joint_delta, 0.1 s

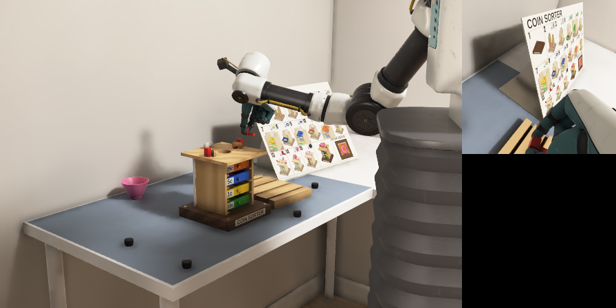R joints 23 27 79 -15 -94 106, 477 -549 195, 31 -11 -94, -35 -94 0, 3, tips 15 33 124, 16 58 125, 7 44 65, -10 43 57, -22 41 52. Torso joints 443. Base. Camera 209 998 516, 19 -95 -24, -98 -20 -1

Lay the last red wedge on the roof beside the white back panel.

R596423411405491510497t501507498i501494498m500500500r500500500l500500500 B500500500
